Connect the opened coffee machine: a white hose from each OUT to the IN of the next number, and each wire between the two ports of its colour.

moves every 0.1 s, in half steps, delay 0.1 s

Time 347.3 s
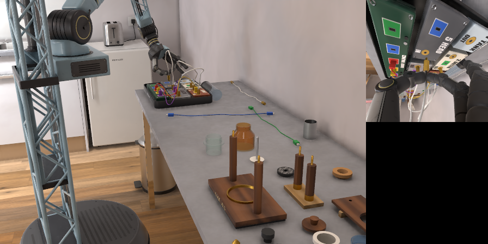C520 R478622788542580457583486555000t500487658i530596675m500508661r470596675e430474752

hold
R496508503494502495500
R492518503488504488500
R490526506485504484500
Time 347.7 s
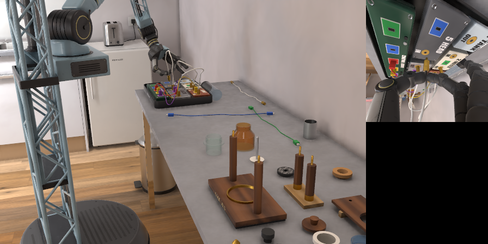C520 R478623788543578455583486554000t500487658i530597675m500508661r470597675e429475753

R492522503487502485500e481544535
R499514497t500505497i500499501m500491495r500499501
R503510495497500496500t500504497m500493496
R506508492i500499500r500499500
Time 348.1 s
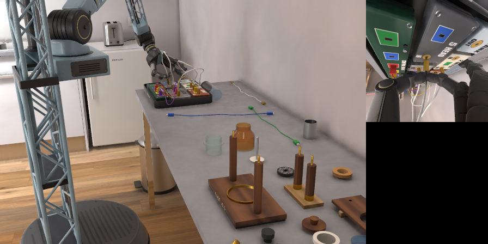C520 R477627789548571449582483554000t500487658i530597675m500508661r470597675e426483759

R506506492i500500499
R505504494t500504498r500501499
R501504498
Ri500501500
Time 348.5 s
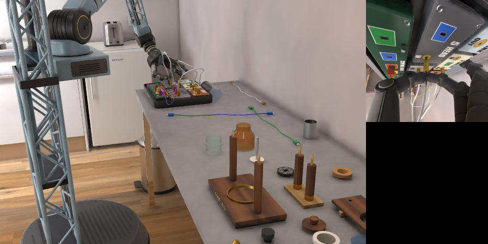C520 R478629787548571449582483554000t500486658i530597675m500508661r470596675e426484760

R499502502
R502500501502500501500
R504502502504500502500i500499501
R505500507506498505500i500499500
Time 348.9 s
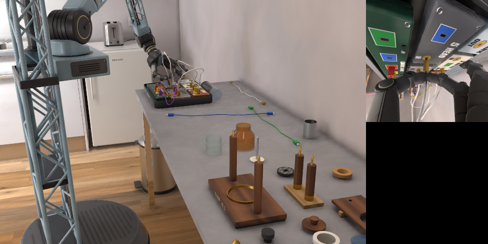C520 R478629788548571449582483554000t500487658i530598675m500508661r470597675e426484760

R506500510510498507500
Rt500505497m500492495r500499500
Rt500504498i500499500m500493496r500499501
Rt500505498
